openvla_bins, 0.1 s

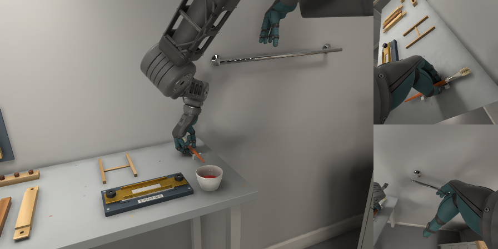R 272 -276 941, -9 93 36, -9 -37 93, 96, tips 15 -12 123, 21 106 124, 4 106 125, -13 107 122. L 10 85 1071, 35 82 46, 83 -50 25, 17, tips 15 -30 125, 24 -62 126, 6 -62 125, -10 -40 65. Camera 477, -5 -94 -35

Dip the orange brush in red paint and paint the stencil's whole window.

128 128 128 128 128 128 255 128 128 128 128 128 128 128 128 128 128 128 128 128 127 128 128 128 128 43 128 128 128 128 128 128 128 128 128 128 128 128
